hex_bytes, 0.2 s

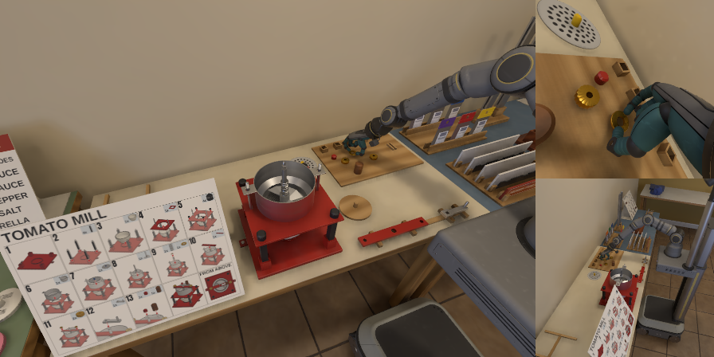R 291 609 777, 0 100 0, -68 0 73, 14, tips 14 20 91, 15 56 92, 5 38 53. Base. Camera 1409, -4 68 73, 100 6 0

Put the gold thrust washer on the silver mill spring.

8547F07C8800800800FFF800800800800800800800800800800800800
